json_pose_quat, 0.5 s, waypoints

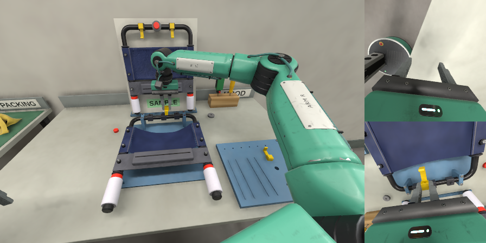R 676 -167 963, -1 0 -100, 30 95 0, 19. L 430 369 894, 0 0 -100, 100 -1 0, 72. Base. Head -22 38. Camera 135 -31 1311, 73 -29 -62, -37 -93 0
{"right": {"position": [0.676, -0.167, 0.963], "rotation": [0.007, -0.152, -0.988, -0.001], "gripper": 0.019}, "left": {"position": [0.430, 0.369, 0.894], "rotation": [0.002, -0.710, -0.704, -0.002], "gripper": 0.072}, "base": [0.000, 0.000, 0.000], "head": [-0.377, 0.665]}

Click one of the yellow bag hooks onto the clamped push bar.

{"right": {"position": [0.741, -0.094, 0.947], "rotation": [0.003, -0.135, -0.991, -0.001], "gripper": 0.000}, "left": {"position": [0.430, 0.369, 0.893]}}
